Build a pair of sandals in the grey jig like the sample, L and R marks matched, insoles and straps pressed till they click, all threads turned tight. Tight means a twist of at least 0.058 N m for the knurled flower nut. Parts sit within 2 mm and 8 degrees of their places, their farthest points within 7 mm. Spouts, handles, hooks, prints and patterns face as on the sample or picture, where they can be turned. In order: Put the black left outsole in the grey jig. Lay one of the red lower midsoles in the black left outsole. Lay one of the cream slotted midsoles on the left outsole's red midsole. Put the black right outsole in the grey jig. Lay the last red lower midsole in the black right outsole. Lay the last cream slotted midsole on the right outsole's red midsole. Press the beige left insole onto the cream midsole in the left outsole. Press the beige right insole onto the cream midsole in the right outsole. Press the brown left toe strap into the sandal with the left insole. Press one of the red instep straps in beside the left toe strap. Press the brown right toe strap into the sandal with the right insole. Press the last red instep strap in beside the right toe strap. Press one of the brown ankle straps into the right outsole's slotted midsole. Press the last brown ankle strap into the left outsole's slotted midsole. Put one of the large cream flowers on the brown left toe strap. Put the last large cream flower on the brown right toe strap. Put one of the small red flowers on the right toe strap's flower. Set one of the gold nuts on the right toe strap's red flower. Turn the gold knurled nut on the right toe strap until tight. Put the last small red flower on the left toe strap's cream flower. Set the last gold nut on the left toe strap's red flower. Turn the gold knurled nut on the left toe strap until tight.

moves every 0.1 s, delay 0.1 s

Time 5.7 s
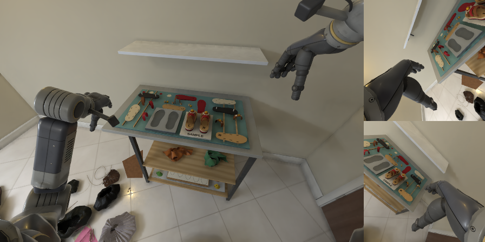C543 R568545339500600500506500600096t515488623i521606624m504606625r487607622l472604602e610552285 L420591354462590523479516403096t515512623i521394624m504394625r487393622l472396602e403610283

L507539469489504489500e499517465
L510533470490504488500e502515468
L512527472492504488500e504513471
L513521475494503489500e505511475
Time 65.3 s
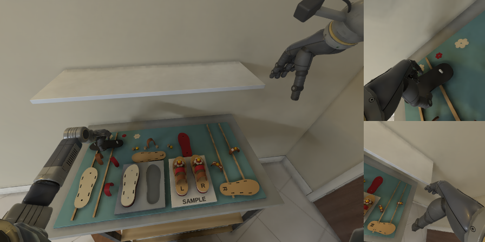C543 R568545339500600500506500600096t515488623i521606624m504606625r487607622l472604602e610552285 L393659377500600500510500401036t516489614i515419613m506457574r490460566l479461559e396609273

L501504499t501496495i501504496
Lt500499500i500501500
Lt499497502i500505501m500500499r500500499l500500499
Lm500500497r500500497l500499498
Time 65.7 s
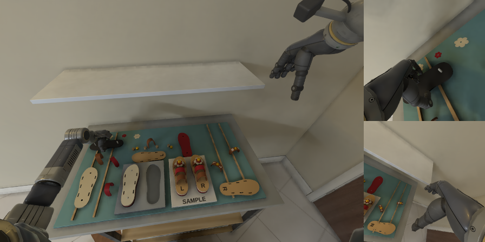C543 R568545339500600500506500600096t515488623i521606624m504606625r487607622l472604602e610552285 L393660377500600500510500401034t516487610i516420609m506457574r490460566l479461559e396610273

L500500499t500496500i501505499
Lm500500497r500500497l501499498
Lr500499498l501500498
Lt500495499m500500498
hold
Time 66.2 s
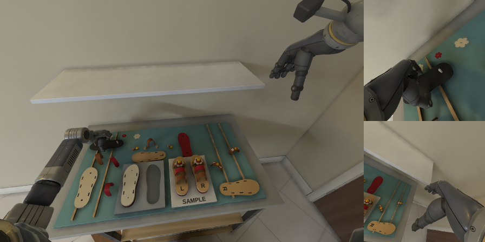C543 R568545339500600500506500600096t515488623i521606624m504606625r487607622l472604602e610552285 L393660377500600500510500401033t516487610i516421609m506457570r490459562l479460556e396610273

hold
L500498499
L501496498
L503489497500501501500
L506483495500503501500
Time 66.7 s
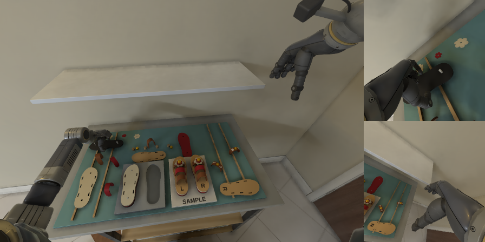C543 R568545339500600500506500600096t515488623i521606624m504606625r487607622l472604602e610552285 L393659377500600500510500401033t516486610i516420609m506457569r490459562l479460556e396610273

L511476491500507500500t500494499i501506498m500499499r500500498l500500499e492495494
L517472486500511500500i501507498m500499498l500499498e491495491
L523472481500514500500t500493499i501508498r499499498e493498489
L528475478500517500500e495500488
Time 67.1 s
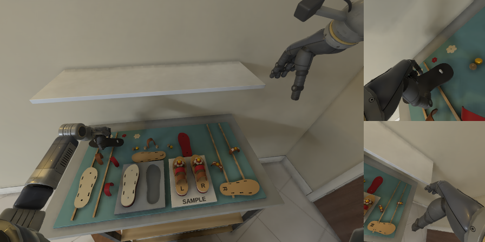C543 R568545339500600500506500600096t515488623i521606624m504606625r487607622l472604602e610552285 L399649372499600500498500400034t516487610i516421609m506456567r490459560l479460554e393608270

L530482477500518499500t500491499i501509498m500500498r500499498l500500499e497501489
L531488477500518499500e499502489
L531494477500519500500t500489498i501510497m500500498r500499498l500499498e500504490
L530498477500519500500e501505491
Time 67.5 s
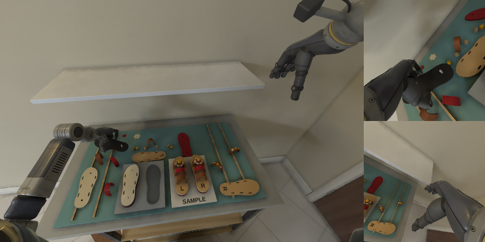C543 R568545339500600500506500600096t515488623i521606624m504606625r487607622l472604602e610552285 L412642363500600501471501404034t516487611i516421609m506456565r490458558l478459553e392609264

L530500476499518500500t500488498i501511497m500499498r500499498e502505492
L530500476499518499500e502504493
L530500477500519499500e502504494
L529500477500518500500e502503495
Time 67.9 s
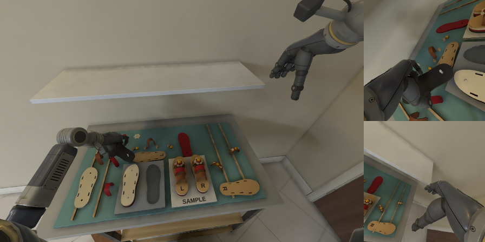C543 R568545339500600500506500600096t515488623i521606624m504606625r487607622l472604602e610552285 L425642353500600500446500416034t515487611i516421609m506455563r490457556l478458552e393612260

L530501477500518500500
L530502476500518500500
L530503476500518500500
L530503477499518500500
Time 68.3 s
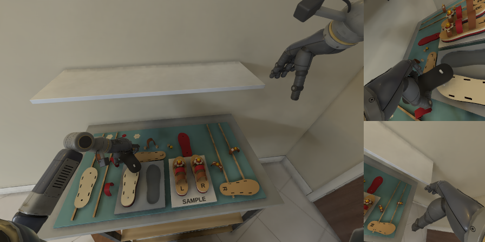C543 R568545339500600500506500600096t515488623i521606624m504606625r487607622l472604602e610552285 L437643343500600501425500434034t515487611i516421609m506455563r490457556l478458552e394614257

L530502477499519499500
L530502477500519499500e501500503
L530503477500518500500e501500504
L529505477500518500500e502501505
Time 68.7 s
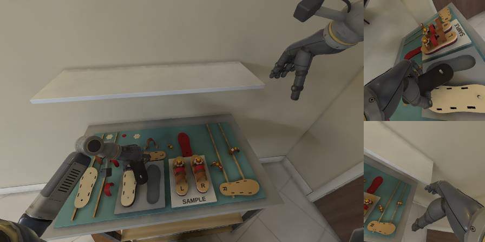C543 R568545339500600500506500600096t515488623i521606624m504606625r487607622l472604602e610552285 L451644333500600501410500457034t515487611i516421609m506455563r490457556l478458552e395615257

L529509477500517500500
L527512479500516500500
L521515483500513500500
L515516488499509500500
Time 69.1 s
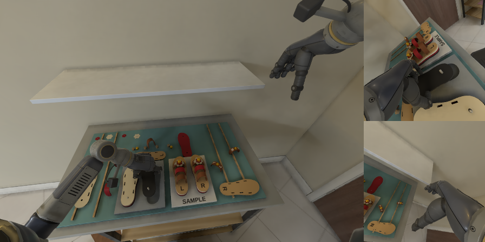C543 R568545339500600500506500600096t515488623i521606624m504606625r487607622l472604602e609552285 L462649324500600501402500481034t515487611i516421609m506455563r490457556l478458552e397616259

L508513493499505500500
L503509496500503500500
L501504498
hold
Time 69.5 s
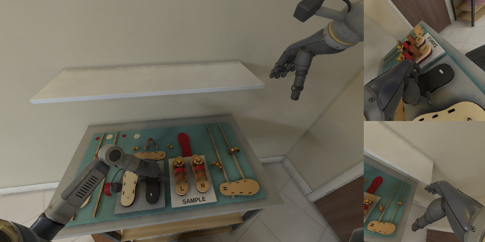C543 R568545339500600500506500600096t515488623i521606624m504606625r487607622l472604602e609552285 L466654321500600500401500489034t515487611i516421609m506455563r490457556l478458552e399618259

hold
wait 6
L500501500498499501500
L501502500495499502500
L500503500
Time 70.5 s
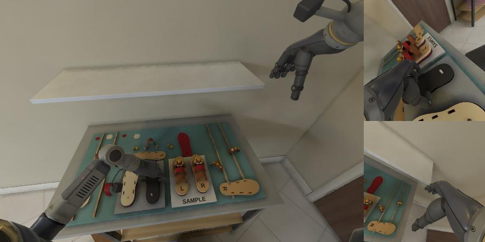C543 R568545339500600500506500600096t515488623i521606624m504606625r487607622l472604602e609552285 L466654322499600499401499488034t515487611i516421609m506455563r490457556l478458552e399618259

L500504500
L500504499
L500502498
L499503499
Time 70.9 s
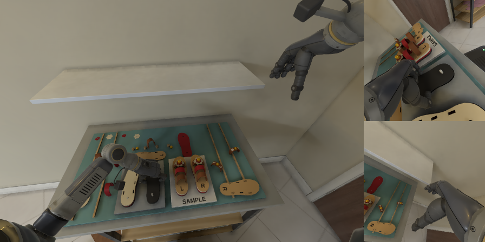C543 R568545339500600500506500600096t515488623i521606624m504606625r487607622l472604602e609552285 L466656322498600495401497488034t515487611i516421609m506455563r490457556l478458552e399618261

L500504499
hold
hold
hold
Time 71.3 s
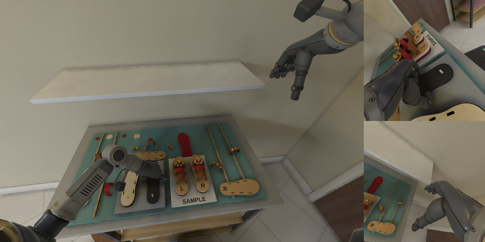C543 R568545339500600500506500600096t515488623i521606624m504606625r487607622l472604602e609552285 L466658321498600495401497488034t515487611i516421609m506455563r490457556l478458552e400618260

Lt501494499i501505499
L499498499t500501500i500501500
L499497499t500502503i500498503
L500497499t499502504i499497505
L500497499t500502504i500495507m500501503r500501502l500501501
Lt500502503i500497505m500502506r500500504l500502503
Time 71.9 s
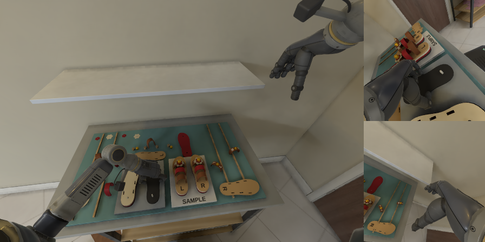C543 R568545339500600500506500600096t515488623i521606624m504606625r487607622l472604602e609552285 L466657322498600496401497488037t515489613i515419612m506455563r490457556l478458552e400618260

Li500498502m500502507r500501504l501503504
Lm500500506l501501505
Lm500500504r500500502
Lr500500502
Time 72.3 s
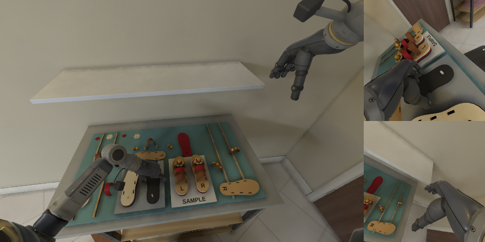C543 R568545339500600500506500600096t515488623i521606624m504606625r487607622l472604602e609552285 L466656322498600496401497488039t515490616i515416617m506457571r490458561l479461556e400618261

L500499500l500500501
L500496500r500501502
L501491500t500501500i500499501l500500501
L504483505t500501501m500500501r500500502
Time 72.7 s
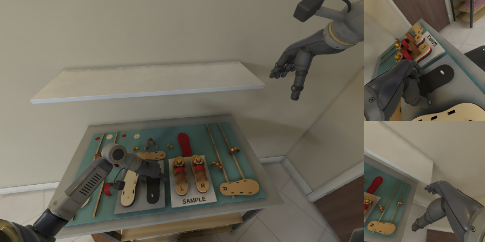C543 R568545339500600500506500600096t515488623i521606624m504606625r487607622l472604602e609552285 L466656322498600496401497487040t515491616i515416617m506457573r490458563l479461558e399618261

L508476511r500500502
L513471519500499500500l500500501e497484534
L517468525r500501501
L521468530501499500500
